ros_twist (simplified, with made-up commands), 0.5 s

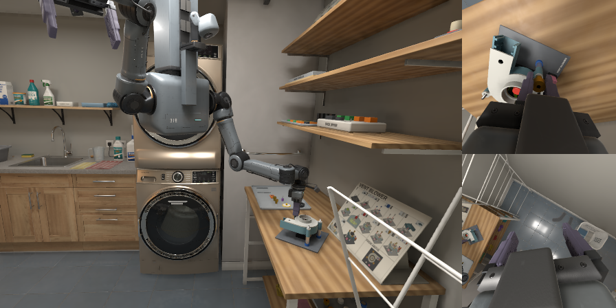R 507 -500 1645, 43 0 -90, 0 -100 0, 94. L 471 401 1001, 0 0 -100, -40 92 0, 25. Base. Camera 1053 -634 1515, -71 68 -19, 69 72 3

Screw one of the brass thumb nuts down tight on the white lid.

right_twist: {linear: {x: 0.000, y: 0.000, z: 0.000}, angular: {x: 0.00, y: 0.00, z: 0.00}}
right_gripper: {position: 0.094}
left_twist: {linear: {x: 0.000, y: 0.002, z: 0.000}, angular: {x: 0.00, y: 0.00, z: -2.15}}
left_gripper: {position: 0.000}
cmd_vel: {linear: {x: 0.000, y: 0.000}, angular: {z: 0.000}}
